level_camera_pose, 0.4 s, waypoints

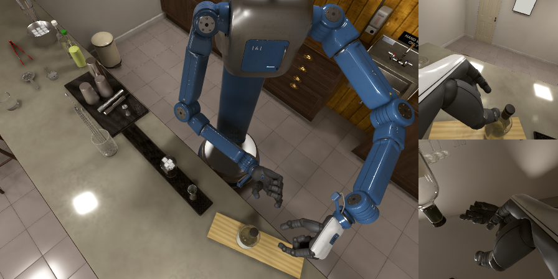R 265 981 260, -29 -69 -66, 90 3 -43, 39, tips 21 25 177, 21 108 179, 9 61 105, -14 57 94, -30 55 84. L 303 943 115, -72 67 18, 25 0 97, 26, tips 21 -34 177, 22 -99 178, 9 -62 106, -14 -57 93, -30 -56 85. Camera 1267, 3 88 48, 100 -3 0
R566745315471431434590503457039t500500500i500500500m500500500r500500500l500500500 L576736279428567518525500597026t500500500i500500500m500500500r500500500l500500500

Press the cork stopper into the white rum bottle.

R566745315471431433591503458039r500500499 L576736279428567518524500597026t500501500
